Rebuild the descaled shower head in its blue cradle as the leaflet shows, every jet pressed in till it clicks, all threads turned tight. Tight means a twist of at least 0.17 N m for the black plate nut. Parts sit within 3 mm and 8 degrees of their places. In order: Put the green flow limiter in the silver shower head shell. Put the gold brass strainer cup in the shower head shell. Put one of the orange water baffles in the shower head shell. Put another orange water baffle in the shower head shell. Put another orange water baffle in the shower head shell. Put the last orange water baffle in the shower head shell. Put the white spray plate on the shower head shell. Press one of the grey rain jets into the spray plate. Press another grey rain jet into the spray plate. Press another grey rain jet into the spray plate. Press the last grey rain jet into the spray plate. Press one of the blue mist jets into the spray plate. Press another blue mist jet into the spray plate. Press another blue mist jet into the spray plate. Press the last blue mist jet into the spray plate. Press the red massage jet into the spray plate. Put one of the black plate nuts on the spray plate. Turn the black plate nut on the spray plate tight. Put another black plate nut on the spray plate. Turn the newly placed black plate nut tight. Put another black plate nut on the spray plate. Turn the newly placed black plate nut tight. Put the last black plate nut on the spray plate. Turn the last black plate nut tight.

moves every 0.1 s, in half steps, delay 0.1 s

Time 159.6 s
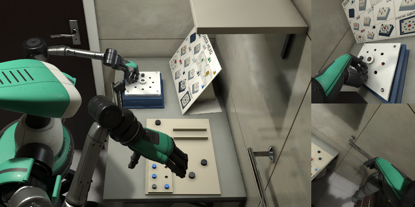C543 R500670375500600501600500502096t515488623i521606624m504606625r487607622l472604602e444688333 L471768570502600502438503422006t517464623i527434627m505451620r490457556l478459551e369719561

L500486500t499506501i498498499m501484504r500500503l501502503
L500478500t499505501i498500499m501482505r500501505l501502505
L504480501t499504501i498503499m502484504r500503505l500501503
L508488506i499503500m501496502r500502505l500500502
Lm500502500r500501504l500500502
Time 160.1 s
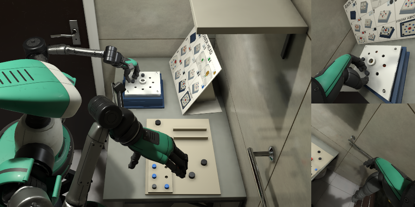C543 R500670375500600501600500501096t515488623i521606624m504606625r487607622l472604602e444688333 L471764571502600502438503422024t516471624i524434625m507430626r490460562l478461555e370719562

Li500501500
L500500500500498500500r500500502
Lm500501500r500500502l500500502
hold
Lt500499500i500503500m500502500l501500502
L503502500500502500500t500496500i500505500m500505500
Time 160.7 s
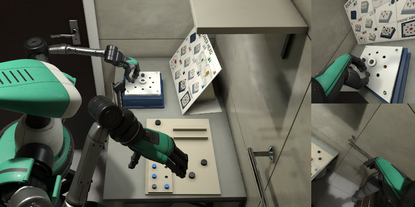C543 R500670375500600501600500501096t515488623i521606624m504606625r487607622l472604602e444689333 L472764571502600502439503421022t515471624i524435625m506434625r490460566l478461559e370719562

Li500505500m500505500
L504504501t500496500i500505500m500505500
L504504501t500497500i500505500m500505500
Lt499497500i500505500m500505500
Lt499497500i500506500m500505500
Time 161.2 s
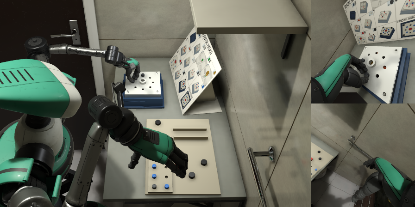C543 R500670375500600501600500501096t515488623i521606624m504606625r487607622l472604602e444689333 L473765571502600502438503422009t516466624i524443626m506442625r490460566l479461559e371719562

Lt500496500i500506500m500505500
L500504500m500500499
L499508502t500496500m500499499
L497512500t500496501
L495520503t500496500
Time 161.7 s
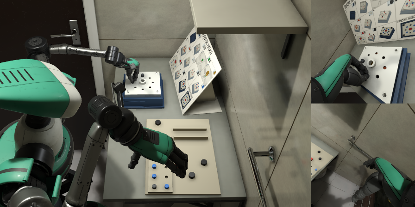C543 R500670375500600501600500502096t515488623i521606624m504606625r487607622l472604602e444688333 L473765571502600502438503422000t515462624i524449626m506444625r490460566l479461559e371719562

L495526506t500498500i500501500
L498526509t501494498i499503499m500503500r500500499l500500499
L499526507t501490496i498505498m499505498r500500497l500500498
Lt502488495i498507497m499506497l500500497
Lt502488496r500500497
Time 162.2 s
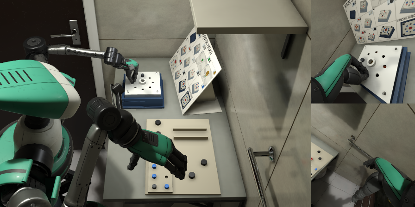C543 R500670374500600501600500501096t515488623i521606624m504606625r487607622l472604602e444689333 L472766571503600502438504422000t514460624i524450625m506444625r490460564l479461558e370718562

Lr500500497l501499497
Lm500506498
L499524507500498503500r500500498l500500498
L499516504t502494498i499500500m500502499r499500500l501500500
L500510503t501504499i500491501m500495499r500500502l501501502
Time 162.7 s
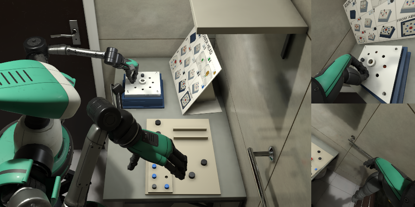C543 R500670374500600501600500501096t515488623i521606624m504606625r487607622l472604602e444689333 L472766571503600503439504421000t514460624i524451625m506444626r490460561l479460554e370718562

L502502501t501512500i500488500m500490500r500500502l500502503
L502494501t501514500i501482501m500489500r500500502l500501503
L500484500t501514501i500484500m500494500r500500502
L500474494500502500500t500506501i500493500m500498500e504508501
L508472478500508500500t500501501i500499500r500500502l500500501
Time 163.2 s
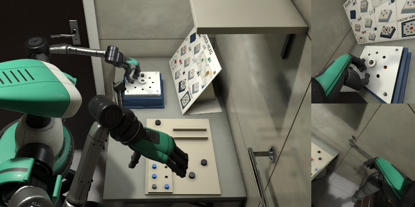C543 R500670375500600501600500502096t515488623i521606624m504606625r487607622l472604602e444688333 L472763571502600502438503421027t515475624i524432625m506434625r490460564l479461558e371719562

L521476460500514500500t500498500l500500501
L532484438500520500500i500501500
L539490420500526500500l500499501
L542496410500530500500
L543498403500532500500
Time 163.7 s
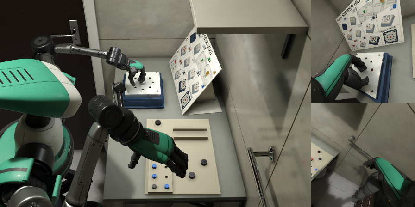C543 R500670375500600501600500501096t515488623i521606624m504606625r487607622l472604602e444688333 L480759554502600502424503435024t515473624i524433625m506434625r490460566l479461559e380719566

L543500400498534499500
L543504400497534500500
L541506399499534502500
L538506396500534500500
L534506395498534499500
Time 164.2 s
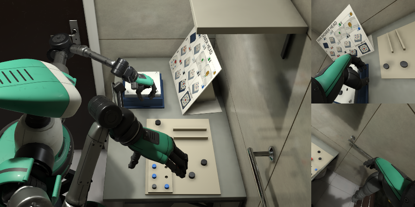C543 R500670375500600500600500501096t515488623i521606624m504606625r487607622l472604602e444688333 L491760527502600502408502462024t515473624i524433625m506434625r490460566l479461560e400719570

L531506395498536499500
L528506395498536499500
L525508396498536499500
L521510395498534499500e588506480
L517510394500534500500
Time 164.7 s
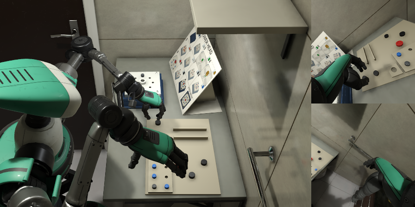C543 R500670375500600501600500501096t515488623i521606624m504606625r487607622l472604602e444689333 L499762499503600500400503494024t515473624i524433625m506434625r490460566l479461560e424722567

L514508394500536500500
L511510391497536500500
L505512392497536500500
L500514392498536499500
L500514392498536499500e570508449
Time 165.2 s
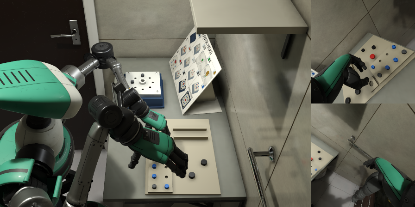C543 R500670375500600501600500501096t515488623i521606624m504606625r487607622l472604602e444689334 L501765470502600499404502527024t515473624i524433625m506434625r490460566l479461560e446724557

L497516392500536500500e566506446
L494516395498536499500e560508441
L492520401498534499500e555514442
L493520413498528499500e545512447
L494520427498524499500
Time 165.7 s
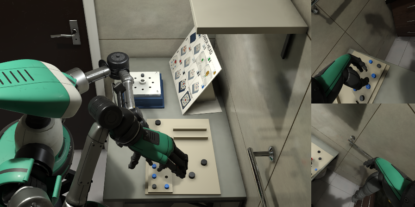C543 R500670375500600501600500501096t515488623i521606624m504606625r487607622l472604602e444689333 L500770443502600499416502555024t515473624i524433625m506434625r490460566l479461560e462726541

L496522446498518499500
L494528464499512502500
L497524482499506502500
L500518494
L500510500
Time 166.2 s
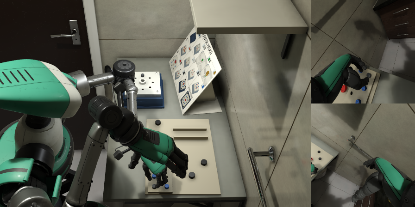C543 R500670375500600501600500501096t515488623i521606624m504606625r487607622l472604602e444689333 L499776434502600498422502563024t515473624i524433625m506434625r490460566l479461560e466730535

hold
hold
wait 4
L499504502501502498500
L499510502
L498518499
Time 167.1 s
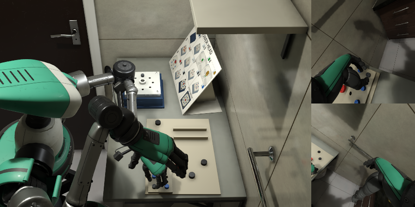C543 R500670375500600501600500501096t515488623i521606624m504606625r487607622l472604602e444689333 L499778434502600499423503564024t515473624i524433625m506434625r490460566l479461560e466730535

L498522499
L500520500
L500514500
L500508500
L500504500
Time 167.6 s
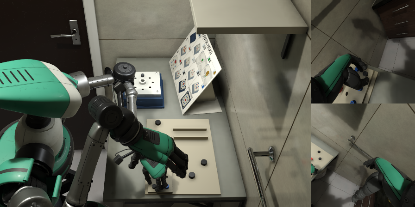C543 R500670375500600501600500501096t515488623i521606624m504606625r487607622l472604602e444689333 L499782434502600499423503564024t515473624i524433625m506434625r490460566l479461560e465733535

L500502500
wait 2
L500500500500502500500t500496500i500505500m500505500
L500498500
Li500505500m500505500
L500498500500498500500t500497500i500505500m500505500
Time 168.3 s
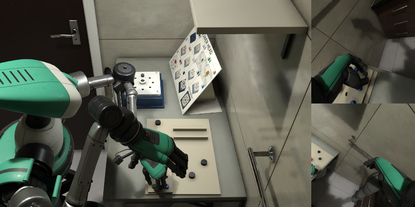C543 R500670375500600501600500502096t515488623i521606624m504606625r487607622l472604602e444689333 L499782434502600499423502564017t515470624i524438625m506438625r490460566l479461560e465733535

Lt500497500i500505500m500505500
L499498502500502500500t500497500i500505500m500505500
L499500502500500500500t500501500m500499500
Lt500495499i499503499m500502499
L498500499500500500500t500490497i499505498m500505497r500500497l500500497
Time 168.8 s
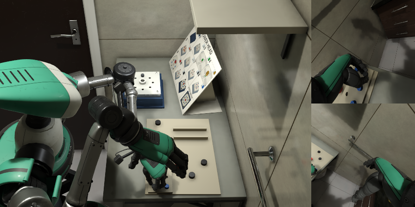C543 R500670375500600501600500501096t515488623i521606624m504606625r487607622l472604602e444689333 L499782434502600499423503564012t515468624i524442626m506441626r490460566l479461560e465733535

Lt501488496m500507497
L499498502t501491497m500505498r500500497l501500497
L499496502t501492498r500500497l501499498
L500486500l501499498
L499474502i498505498r500500497l500500498
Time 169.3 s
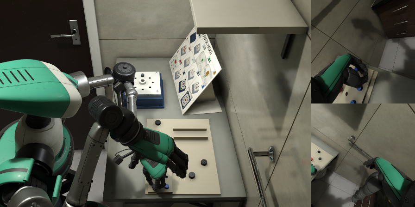C543 R500670375500600501600500501096t515488623i521606624m504606625r487607622l472604602e444689333 L499782434502600499423502564010t515467624i524442626m507442625r491460561l479460556e465732535

L500464513500496500500t501491497r500500497l500500498e497478510
L500460528500492500500l500500498e489474522
L499462554500486500500r499499498l500499498e475478539
L498468577500480500500l500499498e459484557
L499472594500476500500t501490497m499505497r500499498e446484567
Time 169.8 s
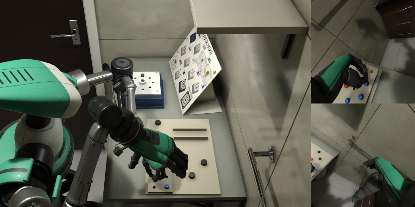C543 R500670375500600501600500502096t515488623i521606624m504606625r487607622l472604602e444689333 L499773442502600499418503558010t515467624i523442625m507442625r490459558l479459553e460727543

L499478604500474500500t501489497i499506498m499506497r500499499l500499499e435484568
L499480607502472501500t501488496
L499480607502472501500r500498499
L497482605502474501500
L497484605500474500500
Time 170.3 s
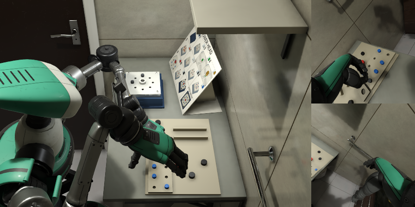C543 R500670375500600501600500502096t515488623i521606624m504606625r487607622l472604602e444689334 L498767470503600499407503536009t515466624i524443625m506442625r490458556l478458551e440724560

L498486608502472501500
L499486609502472501500
L499486607502472501500
L499486607500472500500
L498488608502472501500
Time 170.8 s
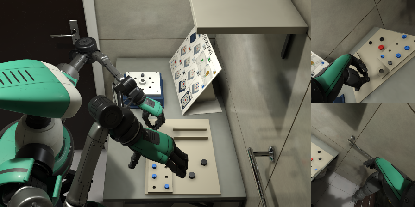C543 R500670375500600501600500502096t515488623i521606624m504606625r487607622l472604602e444689333 L498763498503600500401503511009t515466624i524442625m506442625r490457556l478458551e416722569

L498490608502472501500
L499490607502472501500
L499490607501472498500
L499490607501472498500
L498490608500472500500e452502498
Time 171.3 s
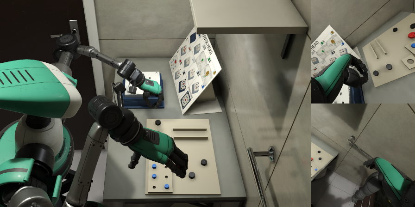C543 R500670375500600501600500502096t515488623i521606624m504606625r487607622l472604602e444689333 L497760527503600500401503485009t515466624i524443625m506442625r490457556l478458551e398719570

L498492608502472501500
L498494608502472501500
L497498605502472501500
L500498599501474498500
L499502588501478498500
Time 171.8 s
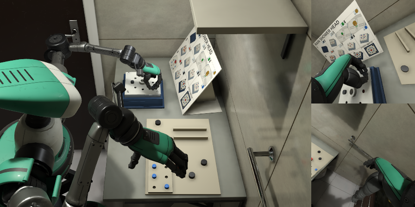C543 R500670375500600501600500501096t515488623i521606624m504606625r487607622l472604602e444689333 L497759556502600501408502461009t515466624i524443625m506442625r490457556l478458551e391719569

L498506574502480501500
L498512556502484501500
L499520538501490498500
L499522520501494498500
L499516507e500508500
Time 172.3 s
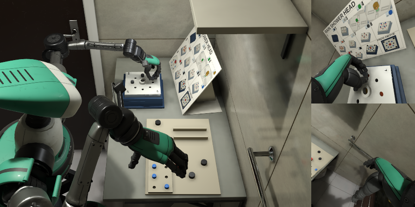C543 R500670375500600501600500501096t515488623i521606624m504606625r487607622l472604602e444689333 L496762572502600501415502448009t515466624i524443625m506442625r490457556l478458551e389719569

L500508500
hold
hold
hold
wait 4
L501504498t500486496i499508497m500507498r499500500
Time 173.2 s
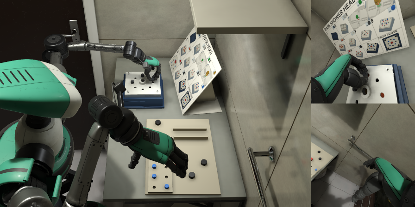C543 R500670375500600501600500502096t515488623i521606624m504606625r487607622l472604602e444689333 L496764572502600502415503447009t515466624i524443625m506442625r490457556l478458551e390720569

L500508497t500485495m500507497
L500510497i498509497m500508497
L500508500t501484495
L500506500t502484495
L500504500m500509496
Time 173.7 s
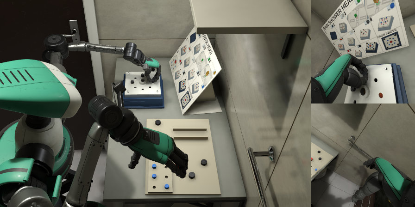C543 R500670375500600501600500501096t515488623i521606624m504606625r487607622l472604602e444689333 L497766572502600502415503447008t514466624i524443625m506442625r490457556l478458551e390720569

hold
hold
L498506499t504476491i498512495m499513494
L497510500t505470487i497515494m498516492
L497516500t505470486i497515493
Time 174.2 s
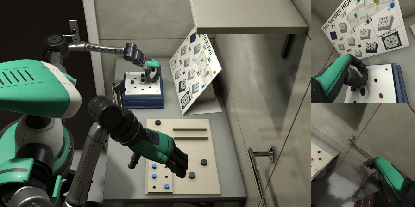C543 R500670375500600501600500502096t515488623i521606624m504606625r487607622l472604602e444689333 L497767572503600502415503447007t514465624i524444625m506442625r490457556l478458551e389719569

L497520503i496515493
L496526505i497516493
L496532507
L496536507
L498536509
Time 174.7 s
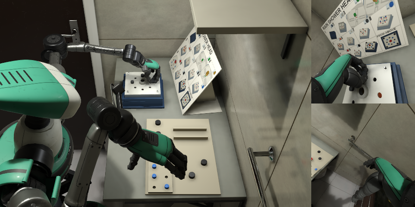C543 R500670374500600501600500502096t515488623i521606624m504606625r487607622l472604602e444689333 L496768572504600502415504448003t515463622i527444625m503446624r490457556l478458551e389719569

L499534507i494514494
L499532507
L499524507
L499518507
hold
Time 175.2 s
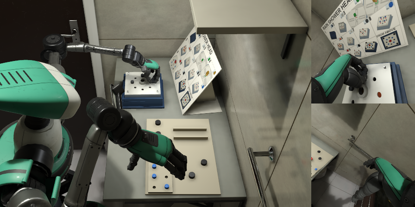C543 R500670374500600501600500501096t515488623i521606624m504606625r487607622l472604602e444689333 L496768571504600502415504448003t514463622i525443625m503445624r490457556l478458551e389719568

hold
L499518507
hold
Lt503479491i497512495m502510494
L500512503t501493498i499504499m501503499
L500506500499502502500t500501500i500499500m499500500
L501504498499502502500i499499500m499499500
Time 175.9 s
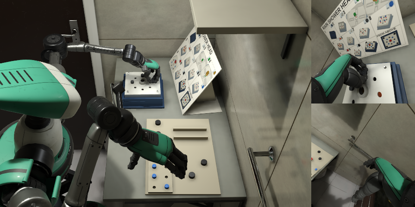C543 R500670375500600501600500502096t515488623i521606624m504606625r487607622l472604602e444689333 L496768571503600502415504448006t515463623i526441626m503444624r490457556l478458551e389719569

L501502498499498502500t500502500i499499500m499499500
L498500499t500502500i500498500m500498500
L500496500500500500500t500505500i500494499m500494500r500501501l500501501
L500486500t500506501i499494499m501492500r500500503l500500503
L500478500499500502500i499495499m503491501r500501504l501502505
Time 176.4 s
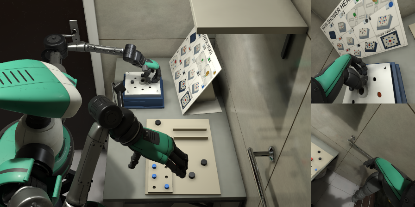C543 R500670375500600501600500501096t515488623i521606624m504606625r487607622l472604602e444689333 L496767571503600501415503448017t514469623i525435625m503438624r490458557l478459552e389719569

L502480501i499498500m503496501r500502507l500501503
L503490503t501501501i499500501l501502504
L502496501i499501501r500501505
Lm501501500r500500502l501501503
Li500501500r500500502
hold
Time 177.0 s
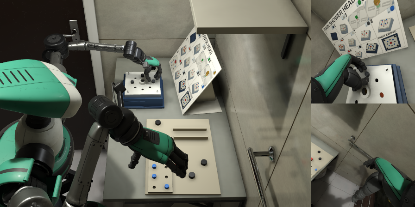C543 R500670375500600501600500502096t515488623i521606624m504606625r487607622l472604602e444689333 L496764571502600501415502448022t515471624i524434626m506435625r490460566l479461559e390719569

L500500500502500501500l500500501
L504500495511500509500
L506502492520500517500
L509504489523500522500
L508504491522500521500
L502506494514500514500
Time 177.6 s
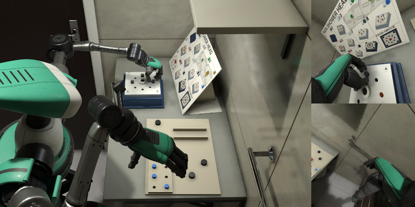C543 R500670375500600501600500501096t515488623i521606624m504606625r487607622l472604602e444689333 L497764570490598514415498448022t515471624i524434626m506435625r490460566l478461560e399720570

L498510499
L497510503
L497508503
hold
hold
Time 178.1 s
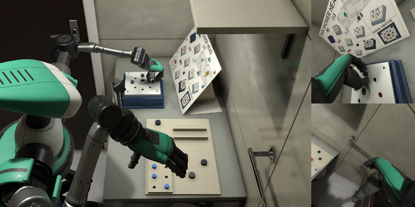C543 R500670375500600501600500502096t515488623i521606624m504606625r487607622l472604602e444689333 L497767570485597518415497448022t515471624i524434626m506435625r490460566l478461560e400720570

hold
Lt500495500i500505500m500504500
L500498500501500498500
Li500506500m500505500
Lt500496500i500506500m500505500
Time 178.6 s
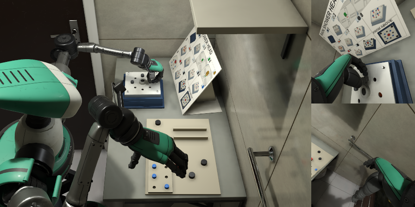C543 R500670375500600501600500501096t515488623i521606624m504606625r487607622l472604602e444689333 L497766571486597519415498448013t515467624i524439626m506438625r490460566l478461560e400720570

L498500499500498500500t500496500i500506500m500502500
L498500499500496500500t500499500i500502500
L498502499500498500500t500494498i499503498m500503498r500500499l501500499
L500502500500502500500t501489496i498505497m500506497r500500497l501500497
Lt502486495i498507497m499508497
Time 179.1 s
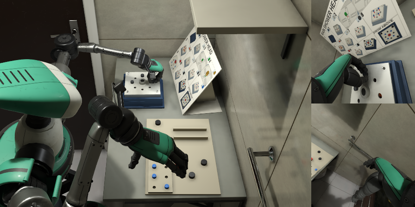C543 R500670375500600501600500502096t515488623i521606624m504606625r487607622l472604602e444689333 L497767570486597519415498447010t515466624i524442625m507440625r490460565l479461558e400720570

L500500500498502499500r500500497l501500497
L497498503492500494500i499507498r500500497l501499497
L496498505486498488500m500507497
L495498506486498486500t501487496r500500497l500500498
L493498505485500484500r500500497l500500498
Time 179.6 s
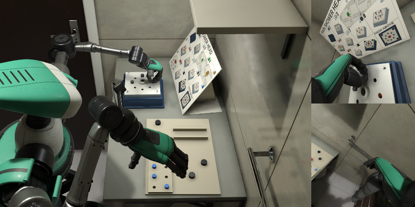C543 R500670375500600501600500501096t515488623i521606624m504606625r487607622l472604602e444689333 L497766571493599511415500447009t515465624i524442625m506441625r490460561l479460554e396719570

L495498506485500484500
L495500506486500486500r500499497l500499498
L496500505489500491500
hold
hold
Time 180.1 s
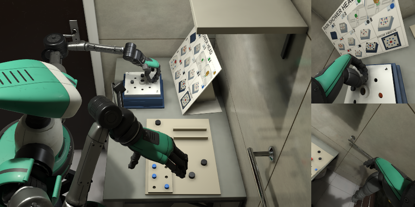C543 R500670375500600501600500501096t515488623i521606624m504606625r487607622l472604602e444689333 L496766571503600501415503447009t515465624i524443625m506441625r490459557l478460552e389718569

Lr500499499l500499499
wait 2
L500504500t502478491i498511495m500511495r499499500l500500501
L497508500t504468485i497517493m499516492
L496514502t504467484r500499500e497510500
L497520503m499517492l500499500e500508500
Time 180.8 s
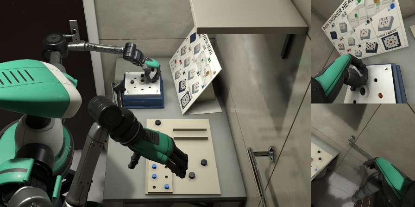C543 R500670375500600501600500502096t515488623i521606624m504606625r487607622l472604602e444688333 L496766571503600501415503447006t515463623i525444625m506441625r490458557l478459552e389719569

L497526503m500517491r500499499
L496532505t504470485
L498534506t503472486m500516492
L496536507t503473487i495514494m500515493
hold
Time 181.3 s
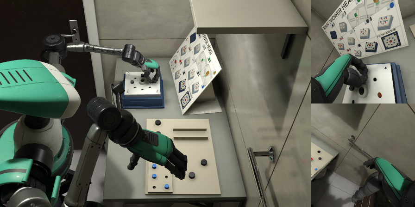C543 R500670374500600501600500501096t515488623i521606624m504606625r487607622l472604602e444689333 L496768571504600502415504447005t516463623i525445625m506440625r490457556l478458551e388719568

L498528506
L498520506t504471487m500516493
L498514506t504470486i496516493m500517492
hold
L498514506
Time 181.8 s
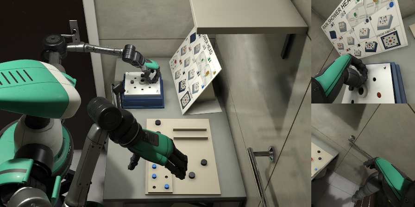C543 R500670374500600501600500501096t515488623i521606624m504606625r487607622l472604602e444689333 L496768571504600501415504447005t515463623i523444625m504440625r490457556l478458551e389719568

Lt504473488i497514494m501515493
hold
L498514506t503479491i498511495m501512495
L499508504500500503500t501492498i499504499m500504499
L500504500t500501500i500499500m499500500
L500502500m499499500
L501500498t500501500i500498500m500499500
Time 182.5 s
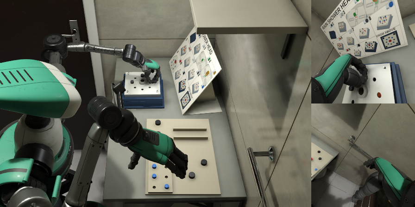C543 R500670375500600501600500502096t515488623i521606624m504606625r487607622l472604602e444689333 L496768571503600501415503447009t514464623i524442625m504439625r490457556l478458551e389719569

L500498500t500502500i499498500m500498500
L500496500t500505500i500493500m500495500r500501501l500501501
L500486500t501506501i500492500m501494500r500500503
L500476500m502497500r500501504l501501503
L502480501i500498500m502501500r500503504l501502506
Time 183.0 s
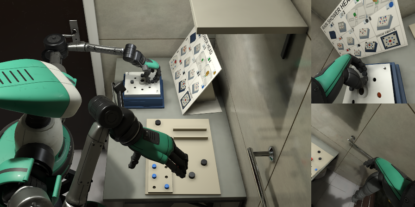C543 R500670375500600501600500502096t515488623i521606624m504606625r487607622l472604602e444688333 L496766571502600501415503447021t515470624i523435625m504433625r490457558l477459552e389719569

L503488503r500502506l501501504
Li500501500r500500504l500500503
Lr500499503l500500502
Lr500500502
hold
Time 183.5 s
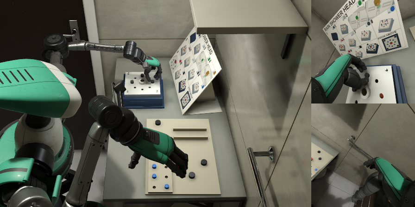C543 R500670375500600501600500502096t515488623i521606624m504606625r487607622l472604602e444688333 L497764571502600501415503447022t515472624i523435625m506435625r490460565l478460559e390719569

Lt500497500i500502500m501503500l501501501
L499500502t500495500i500505500m501505500r500500501
L499502502t500495500m500505500
L499504502t500495500i500505500m500505500
L499504502t500496500i500505500m500505500
Lt500496500i500505500m500505500
